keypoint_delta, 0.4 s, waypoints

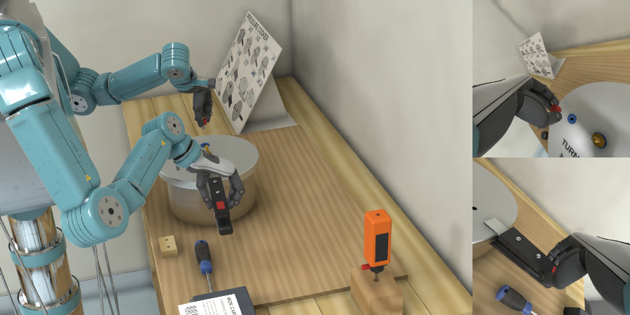R -96 836 1389, 0 100 0, 99 0 15, 27, tips 16 24 124, 21 66 126, 4 66 125. L -143 777 1700, -1 100 0, -25 0 -97, 12, tips 15 -33 124, 24 -60 125, 6 -59 125. Base. Camera 994, -3 46 88, 100 7 0

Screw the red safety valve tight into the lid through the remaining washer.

R500500500515500503486500498t502520494i499485495m500495498 L504519493504500512496500490t501489497i499505498m499505498
